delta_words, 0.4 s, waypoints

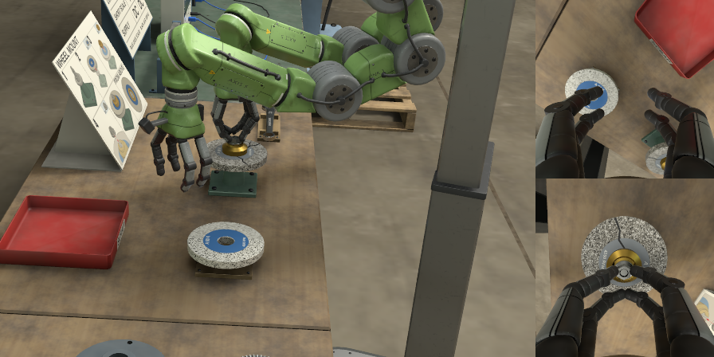R -35 766 1724, 0 100 0, -96 0 -27, 14, tips 19 -15 146, 18 15 147, -18 5 143, -18 -5 143. L -128 724 1419, 0 100 0, -66 0 75, 62, tips 18 39 147, 18 -39 147, -18 -39 147, -18 39 147. Base. Camera 895, 3 45 89, 100 -6 0

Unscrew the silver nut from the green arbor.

R left 12 near 11 ccw 55 close 14t500515493i500478490m500487494r500513494 L left 1 open 1t500499500i500500500m500500500r500500500 B500500500
